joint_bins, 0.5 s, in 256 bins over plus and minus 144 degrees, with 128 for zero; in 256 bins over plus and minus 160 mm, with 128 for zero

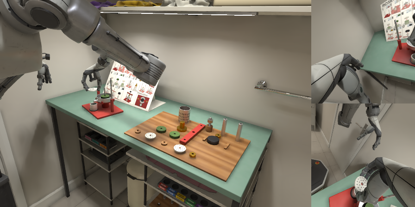R joints 48 31 -58 110 77 -69 -31, 497 31 1008, -1 0 -100, -28 96 0, 43, tips 14 21 134, 26 80 135, 6 81 135, -11 47 61. L joints -6 13 -36 144 -30 -114 55, 370 237 1032, 0 0 -100, -82 -57 0, 104, tips 9 10 133, 25 -112 135, 6 -113 135, -11 -113 131. Torso joints 904. Base. Camera -316 -718 1370, 84 38 -38, 43 -90 3

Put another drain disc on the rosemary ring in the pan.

137 122 130 107 142 120 103 70 127 128 128 128 128 128 128 128 128 128 128 128 128 128 128 128 128 128 128 255 128 128 128 128 128 128 128 128 128 128 128 128 128 128 128 128
